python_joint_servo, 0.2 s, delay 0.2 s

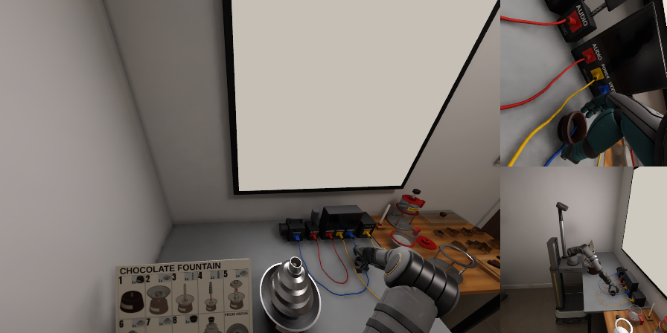R joints 56 56 12 85 66 7 -120, 475 -390 29, -2 -32 -95, 100 -5 0, 62, tips 13 2 104, 18 76 105, 3 77 105. Torso joints 583. Base. Camera 31 152 783, 88 -5 -47, -6 -100 0
arm.servo_j([0.981, 0.972, 0.216, 1.482, 1.159, 0.126, -2.092])
arm.gripper.move(0.062)
arm.move_thumb(0.013, 0.002, 0.104)
arm.move_index(0.018, 0.076, 0.105)
arm.move_middle(0.003, 0.077, 0.105)
torso.move(0.583)
base.move(0.000, 0.000, 0.000)

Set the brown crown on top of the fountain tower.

arm.servo_j([0.992, 0.980, 0.229, 1.479, 1.160, 0.119, -2.105])
arm.gripper.move(0.060)
arm.move_thumb(0.013, 0.004, 0.104)
arm.move_index(0.018, 0.075, 0.105)
arm.move_middle(0.003, 0.075, 0.105)
